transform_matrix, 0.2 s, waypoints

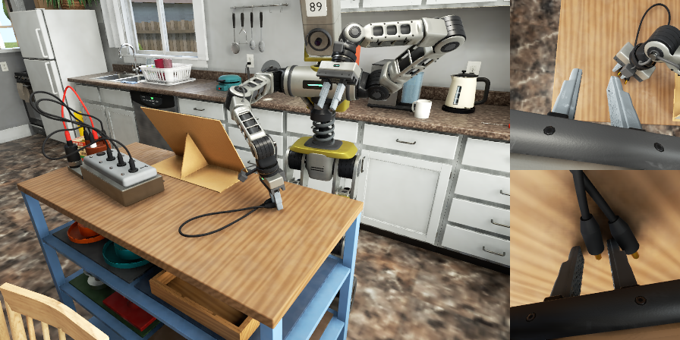R 510 1 915, -16 16 -97, -69 -72 0, 29. L 460 137 1245, 54 -14 -83, -25 -97 0, 31. Base. Camera 1389 384 1471, -81 -42 -41, -45 89 -3
right matrix: 0.702 -0.694 -0.159 0.510 -0.676 -0.720 0.156 0.001 -0.223 -0.002 -0.975 0.915; gripper: 0.029
left matrix: 0.805 -0.248 0.539 0.460 -0.207 -0.969 -0.138 0.137 0.556 0.000 -0.831 1.245; gripper: 0.031
base: 0.000 0.000 0.000

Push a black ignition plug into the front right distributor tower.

right matrix: 0.706 -0.691 -0.154 0.525 -0.673 -0.723 0.154 -0.012 -0.218 -0.005 -0.976 0.915; gripper: 0.023
left matrix: 0.810 -0.244 0.534 0.461 -0.202 -0.970 -0.136 0.137 0.551 0.002 -0.834 1.245
